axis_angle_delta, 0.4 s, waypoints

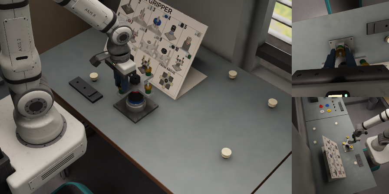R 331 -102 155, -1 0 -100, 13 99 0, 24. Base. Camera -301 -833 1068, 50 49 -71, 70 -72 0

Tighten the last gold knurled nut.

position: -0.1 -0.1 0.0; gripper: 3.9
base: 0.0 0.0 0.0
